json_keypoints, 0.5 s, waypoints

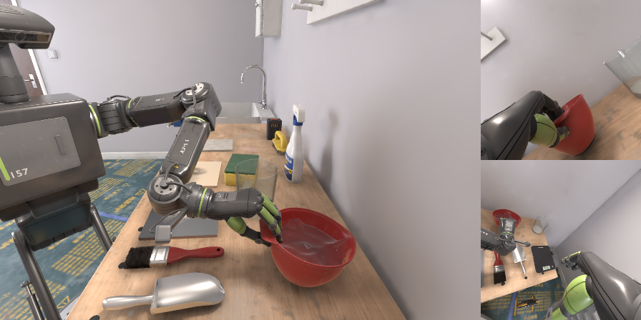R 356 -57 426, 0 0 -100, 100 0 0, 96, tips 15 -12 123, 21 106 124, 4 106 125, -13 107 122, -28 104 102. L 649 258 109, 52 41 -75, -59 -46 -66, 5, tips 15 -35 125, 22 -58 126, 5 -51 124, -13 -52 121, -26 -62 109. Camera 851 -41 441, -63 65 -42, 72 69 0
{"right": {"points": [355.8, -56.9, 545.8, 297.6, -57.1, 426.0, 413.6, -57.1, 425.7], "thumb": [14.9, -12.0, 123.1], "index": [21.1, 105.6, 124.2], "middle": [3.9, 106.3, 125.3], "ring": [-12.6, 106.7, 121.6], "little": [-28.2, 104.3, 102.2]}, "left": {"points": [586.1, 208.5, 198.8, 641.2, 251.9, 100.6, 655.8, 263.4, 117.0], "thumb": [15.4, -34.6, 124.9], "index": [22.3, -57.8, 126.0], "middle": [4.7, -51.0, 124.1], "ring": [-12.6, -52.4, 121.3], "little": [-26.5, -62.4, 108.9]}}

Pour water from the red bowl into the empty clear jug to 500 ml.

{"right": {"points": [355.3, -57.2, 545.9, 297.2, -57.3, 426.0, 413.2, -57.3, 425.9]}, "left": {"points": [584.6, 207.1, 199.8, 642.1, 252.9, 104.5, 653.7, 262.1, 118.0], "thumb": [16.7, -66.4, 111.2], "index": [19.8, -40.3, 118.2], "middle": [3.9, -49.0, 123.4], "ring": [-11.7, -47.0, 118.7], "little": [-26.9, -60.9, 108.4]}}
